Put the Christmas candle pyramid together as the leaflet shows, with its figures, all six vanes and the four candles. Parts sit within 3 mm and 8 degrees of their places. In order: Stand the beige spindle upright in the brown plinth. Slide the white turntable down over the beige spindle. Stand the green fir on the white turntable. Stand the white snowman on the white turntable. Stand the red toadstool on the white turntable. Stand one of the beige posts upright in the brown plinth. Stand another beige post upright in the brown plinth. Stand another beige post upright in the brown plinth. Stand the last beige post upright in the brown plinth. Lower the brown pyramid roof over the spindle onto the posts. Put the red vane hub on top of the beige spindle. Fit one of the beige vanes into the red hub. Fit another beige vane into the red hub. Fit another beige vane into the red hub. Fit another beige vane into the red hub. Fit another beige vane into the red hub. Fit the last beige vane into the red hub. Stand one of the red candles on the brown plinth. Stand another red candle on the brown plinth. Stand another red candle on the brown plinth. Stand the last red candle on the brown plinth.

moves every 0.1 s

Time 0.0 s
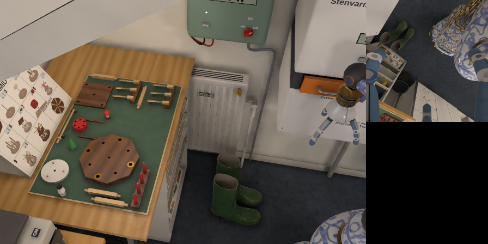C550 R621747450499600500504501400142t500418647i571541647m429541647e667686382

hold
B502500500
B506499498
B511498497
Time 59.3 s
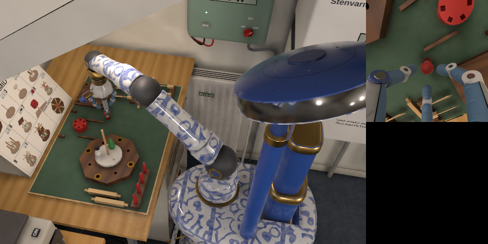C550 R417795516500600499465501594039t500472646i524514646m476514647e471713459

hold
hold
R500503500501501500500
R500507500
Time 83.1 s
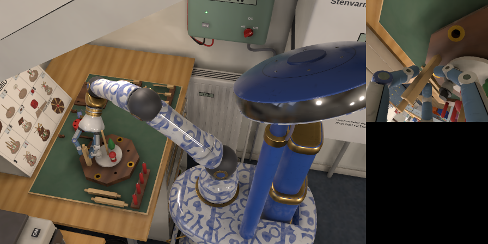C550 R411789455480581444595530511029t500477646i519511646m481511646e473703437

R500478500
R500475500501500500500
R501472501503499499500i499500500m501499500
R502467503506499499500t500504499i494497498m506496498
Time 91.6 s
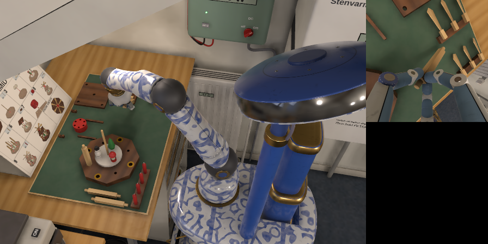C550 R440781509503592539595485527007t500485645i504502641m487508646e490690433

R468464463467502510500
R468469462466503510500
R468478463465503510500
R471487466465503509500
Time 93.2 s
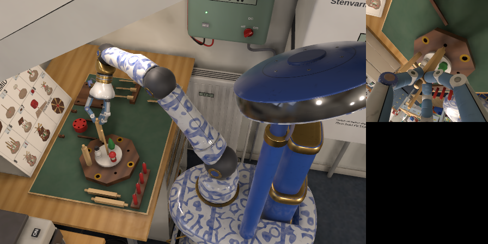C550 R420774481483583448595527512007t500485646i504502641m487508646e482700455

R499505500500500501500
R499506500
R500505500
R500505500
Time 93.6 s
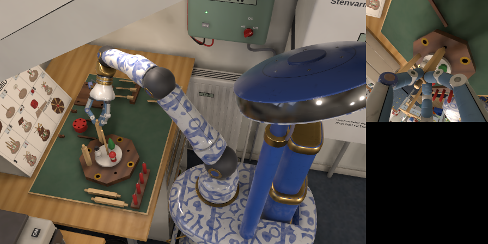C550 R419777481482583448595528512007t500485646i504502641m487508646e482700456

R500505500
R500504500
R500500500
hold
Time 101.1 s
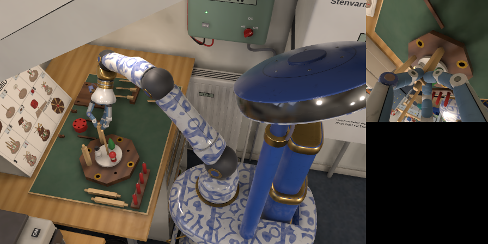C550 R420781481484584448595527514007t500485645i504500640m487508646e481701456

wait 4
Rt499507497m508492495
Rt500501500i499500500m501499500
Rt500499500i501500500m499500500
Rt500498500i502501501m499500500
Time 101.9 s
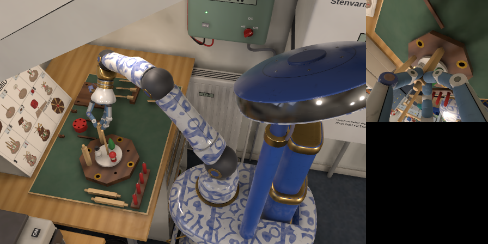C550 R420781481484584448595527514008t500484646i503500640m485509647e481701456

Rt500498499i503502500m499500499
Rt500498499i503502500m498501499
Rt500495500i508505503m495502500
Rt500495501i510507505
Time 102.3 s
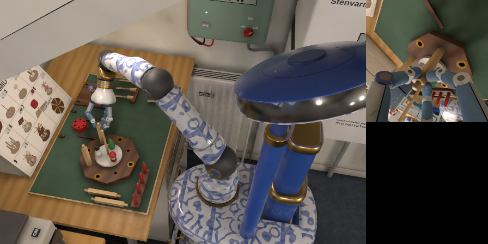C550 R420781481484584448595527514018t500479645i510504642m482510646e481701456

Rt500497501i510507505
Ri507506504
R501499501i505504502
R502497503
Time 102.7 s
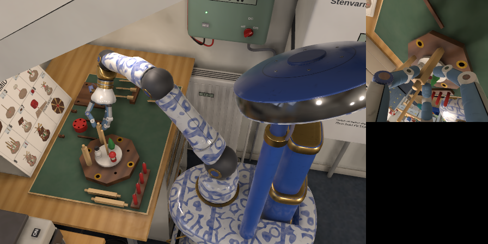C550 R420781481484584448595527515028t500477646i518511646m480511646e481701456

R504494506
R508490510500499501500
R516487510502496502500t500498500i502501500m499501500
R528487506505491503500
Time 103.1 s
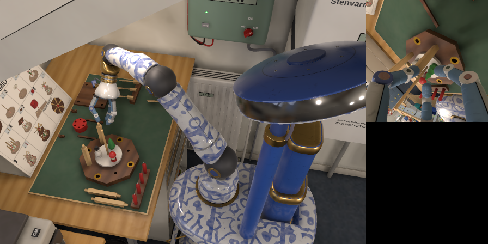C550 R425777485484585449594529519031t500476646i520512646m479512646e483700457

R536488494509486503500
R540492480511482504500
R536497465512479504500
R527503453513477504500
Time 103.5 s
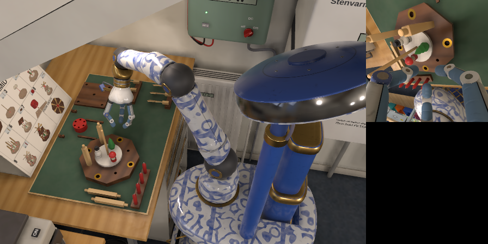C550 R441775476490591460583530547033t500475646i521512646m479512647e496689448

R515508445512477503500
R505512441511478502500
R495515441510479501500
R486517443509479500500
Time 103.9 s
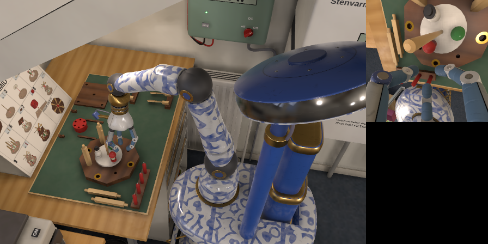C550 R443781452497596473563523574033t500475646i521512646m479512647e508682436

R478520445509479500500
R471522450508479500500
R465524457508480500500
R458526466508480499500
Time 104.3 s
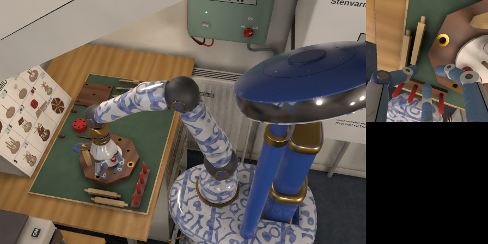C550 R433789434503599483541514590033t500475646i521512646m479512647e499685430

R457526475507481499500
R462524485505484500500
R473520493503489500500
R485514498
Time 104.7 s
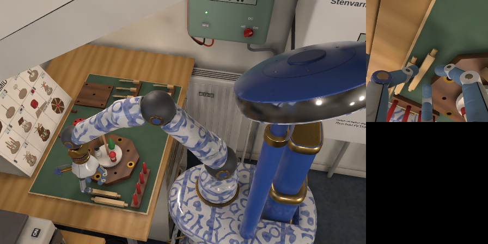C550 R418800426508599493518506598033t500475646i521512646m479512647e483694425

R493508501501498501500
R498503501
hold
hold
hold
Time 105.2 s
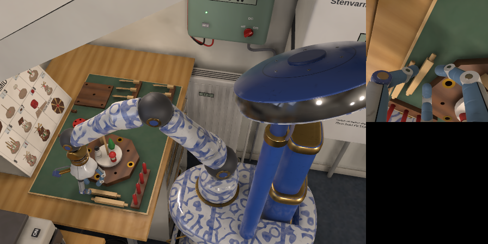C550 R417801426507600494517505598033t500475646i521512646m479512647e481695425

hold
R500504501
R501508501499500499500
R501514501
R501517501
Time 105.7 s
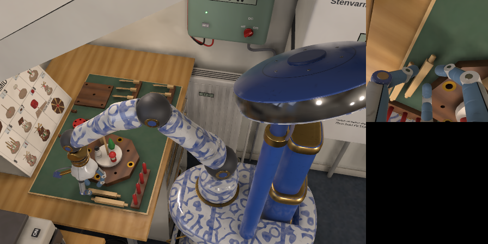C550 R417803426507599493517506598033t500475646i521512646m479512647e480697425

R500515500
R500508500
R500504500
hold
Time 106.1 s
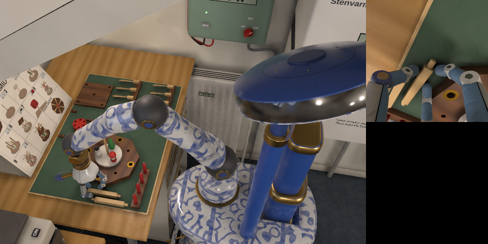C550 R417809426508599493517506598033t500475646i521512646m479512647e478698425

hold
Rt500504500i497498500m504498500
hold
Rt500504500i497498500m504498500
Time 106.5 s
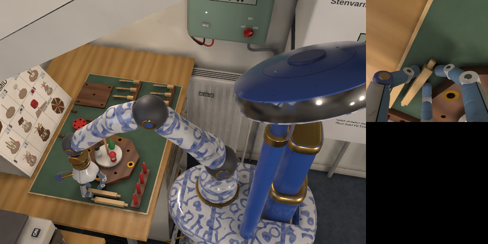C550 R417809426507599493517506598028t500478646i519511646m481511647e478698425

Rt500504500i496498500m504498500
Rt500504500m504498500
Rt500499500i496498500m500499500
Ri496497500m499500500
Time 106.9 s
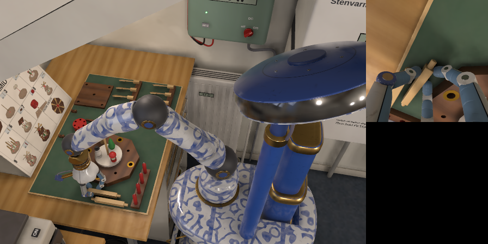C550 R417809426507599493517506598023t500480647i517510647m484510647e478698425

Ri496497500
Ri496497500
Rt500506498i495497497m507496497
Rt500511496i490494494m513492494
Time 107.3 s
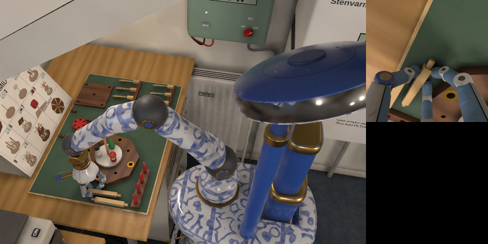C550 R417809426507599493517506598020t500479647i513508647m485509646e478698425

Rt500515494i487491491m516490491
Ri490491493m510491493
Rt500515493i495491496m505492496
Ri496490496m503491497
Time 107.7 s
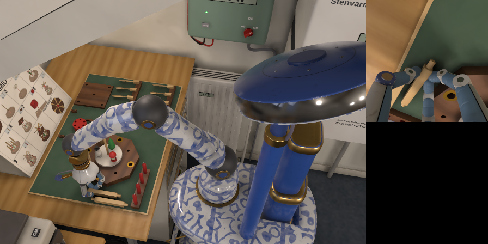C550 R417809426507599493517506598010t500480646i506507643m493507643e478698425

Rt500514494
hold
Ri497489496m503490496
hold
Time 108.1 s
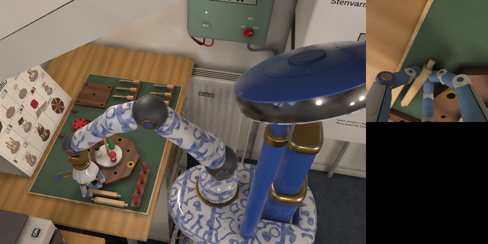C550 R417809426507599493517506598010t500480647i507507643m493507643e478698425

Rt500515493i498489496m502490497
hold
Ri499489497m501490498
R500499500
R500496500i499488497m500490497
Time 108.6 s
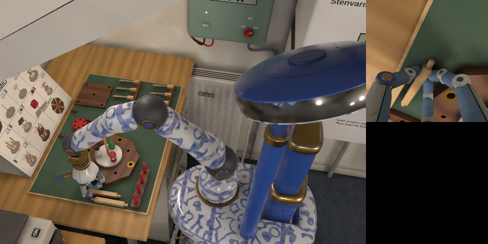C550 R417809426507599493517506598010t500480647i507506644m493506644e478698425

R500491500
R501482501497497501500t500516492i500488497m499489497
R502472503493493503500
R504462507488489506500
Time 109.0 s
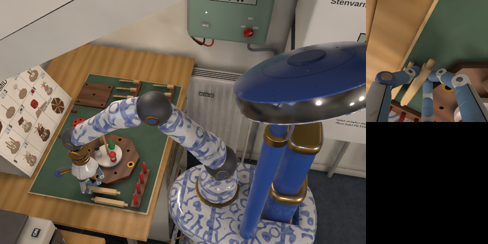C550 R417801426506599489512511599010t500479647i507506644m492506644e481695427

R507457511485485508500
R510454515482482510500
R512455519480481512500
R515458524480481514500
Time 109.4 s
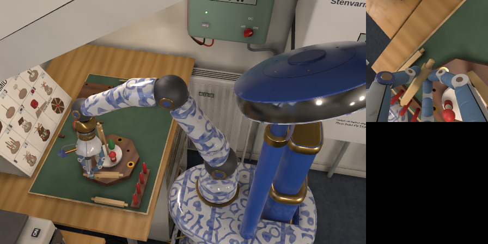C550 R421783432498594466486534593010t500479647i507506644m492506644e493689437

R517462527481481516500
R519466530481482517500
R520471532481483518500
R521476534482484520500t500518491i500489497m498490498
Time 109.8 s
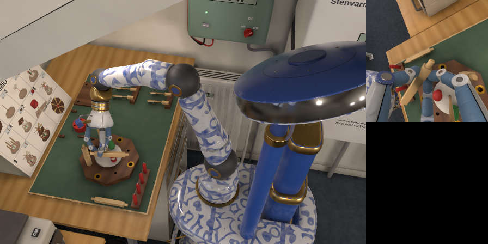C550 R427768443490580441454549574010t500479647i507506644m492506644e500687446

R522481534483485521500
R522487534483485523500t500515494i491493494m509493494
R521493534483486524500
R521499532483488525500
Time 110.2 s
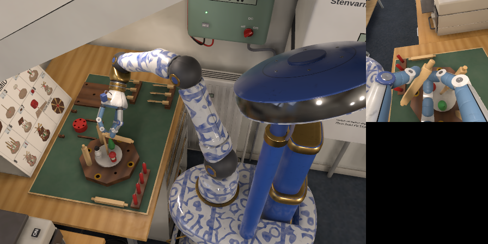C550 R435762457483559421426545550010t500480647i506507644m493507644e501690458

R520505529484490526500
R517512525485492527500
R513518521485493527500
R510523516486495525500
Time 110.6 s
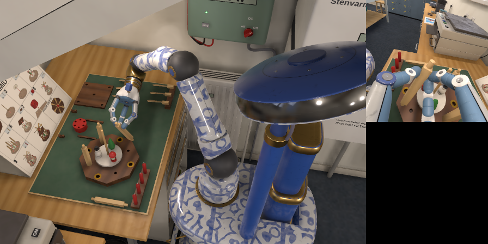C550 R442765468476531408408522531010t500480647i506507644m493507644e499699474

R507526511489497522500i493491494m508491494
R504526506492498517500
R502523503494499511500e501524523
R501515501497500505500e504515516
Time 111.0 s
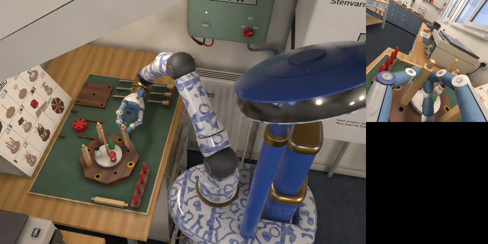C550 R444775471475511404403503526010t500480647i506507644m493507644e498711487

R501508500499500502500e505507509
R500503500
hold
hold
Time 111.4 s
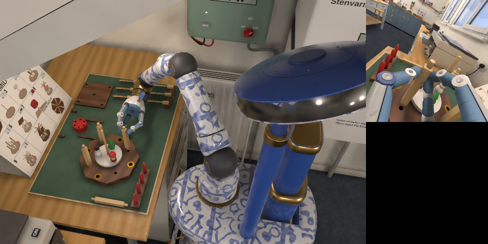C550 R444777471474510404403501526010t500480647i506507644m493507644e499713489

hold
R499501501t500514493i494490494m507490494
R499503502
R499505501
R500506500
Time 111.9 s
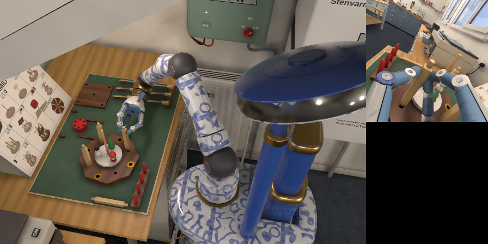C550 R443778472474510404403502526010t500480647i506507643m493506644e498714490

hold
hold
hold
R499500500
R499502500501500501500
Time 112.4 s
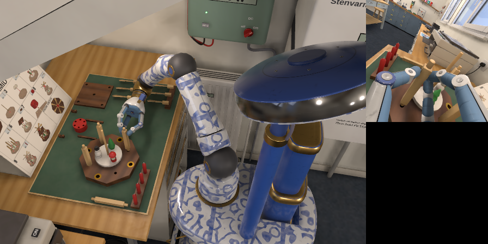C550 R443779472474510404403502526010t500480647i506507643m493506644e498715490

R499503500
R500503500500500500500
R500504500
R500505500500500500500
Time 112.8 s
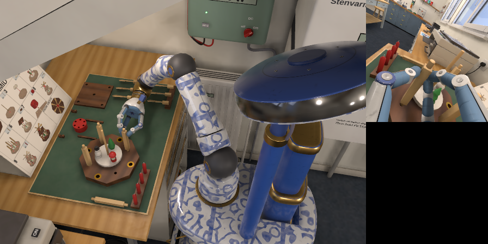C550 R443781472474510404403501526010t500480647i506507643m493506644e498716490

R500505500
R501505500501500501500
R501505500
R501505500t500515493i495489494m506490494
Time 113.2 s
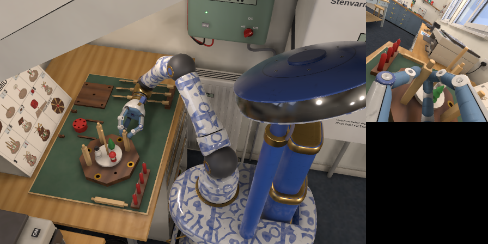C550 R443783472474511404403500526010t500480647i506507643m493506644e497717491

R500504499
hold
R500501500
hold
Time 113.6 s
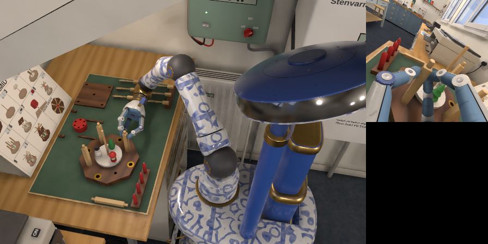C550 R443784471474511404403500526010t500480647i506506643m493506643e497717491

R500500500
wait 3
Ri495490495m505490495
hold
Rt500513494i495493496m505494496
Rt500506498i498496499m502496499
Rt500499500i501500500m499500500
Rt500499500i501500500m499500500
Rt500499500i502501500m498501500
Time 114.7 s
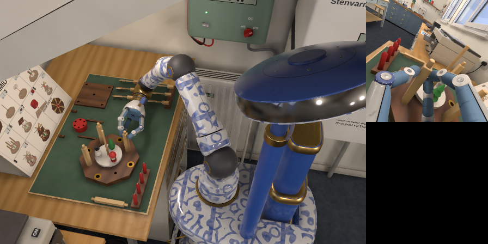C550 R443784471474511404403500526013t500477647i507507644m492507644e497717491

Rt500498500i502501500m498501500
Rt500496499i505502500m495502500
Rt500496499i510504501m490504501
Rt500498499i510504502m490504502
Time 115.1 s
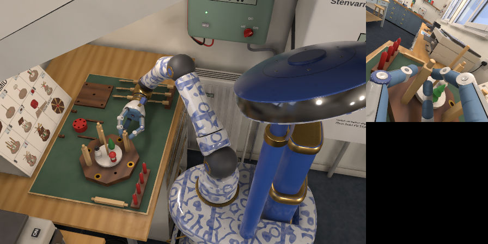C550 R443784471474511404403500526025t500473646i514510644m485510644e497717491

Rt500501500i508503502m492503502
Rt500502500
R501499503i503501501
R502499506
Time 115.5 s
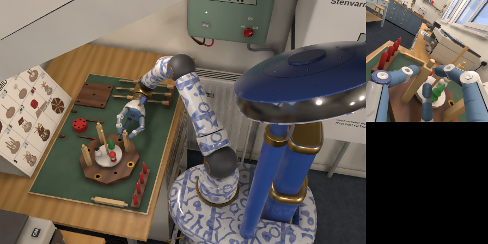C550 R444784472474511404403500526032t500475646i520512646m480512646e497717492

R504496511501501498500m499500501
R505493515502502496500
R505484515505504490500
R504476513507506484500
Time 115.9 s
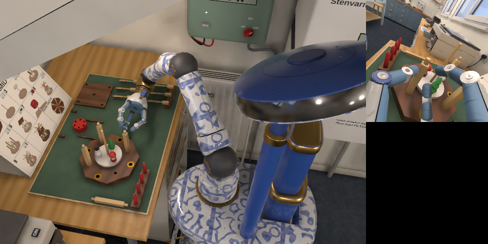C550 R445779478472519406405508530033t500475646i521512646m479512647e499715491

R503469507509509479500
R501466501510511477500
R499464495511513476500
R497465491512515476500
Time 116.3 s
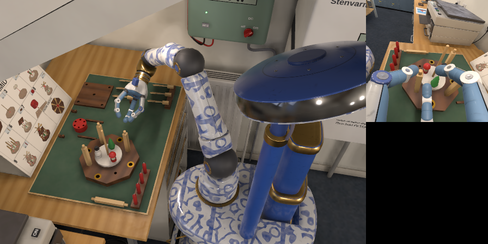C550 R445768479467540414416528546033t500475646i521512646m479512647e504698476

R497468488512517476500
R496471486511519476500
R496478487510520478500
R497483489510520481500
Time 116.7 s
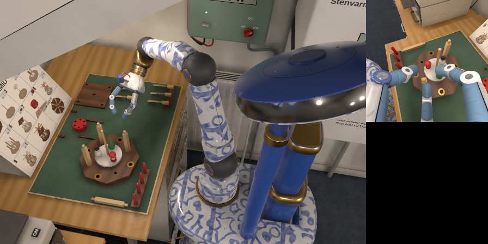C550 R444756474464568436448542574033t500475646i521512646m479512647e511685455

R498489493508516486500
R499494496505510491500
R499498499503505495500
R500499500
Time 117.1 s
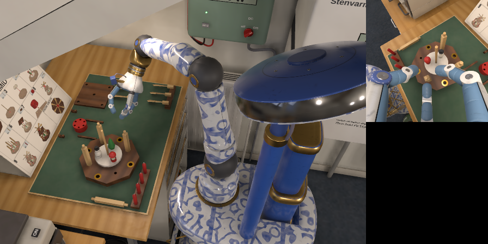C550 R443754472464576446463541583033t500475646i521512646m479512647e516682447

hold
hold
R499500499501496501500
R499500498503491501500t500502500i498499500m502499500
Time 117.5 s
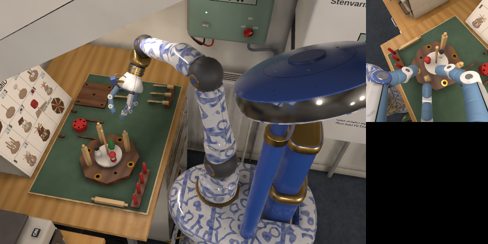C550 R444754472465576446462541583033t500475646i521512646m479512647e516682447

R498500495507482503500t500502499i497498499m504498498
R497501492510474504500t500506498i492495497m509495496
R495501487512466505500t500501500i499499500m501499500
R494503482512461506500t500504499i495497498m505497498
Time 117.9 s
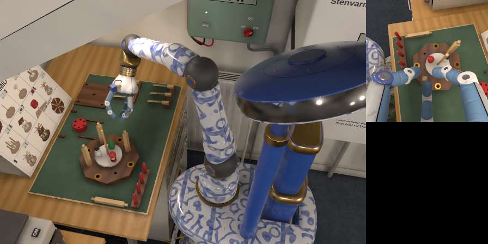C550 R443754468482583447427525564023t500479645i516509645m484509645e513683448

R492504476510459506500t500499501i503502502m496502502
R492505473508460505500t500499501
R491507471506461505500
R491508469503462504500
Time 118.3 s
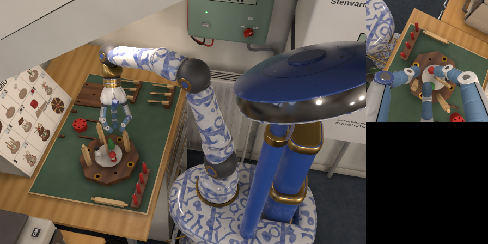C550 R441757458502587451403514522026t500479646i518511646m482510646e507684447

R491510467501462504500
R490512466499463503500
R490513465497464502500
R490514466496464502500
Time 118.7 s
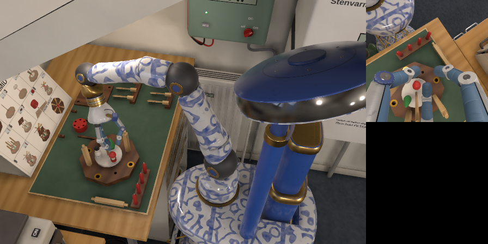C550 R438762442526587458408509462027t500478646i519511647m481511646e499687447

R491517466494464502500
R491519467493466501500
R491521469491466500500
R491522471490467500500
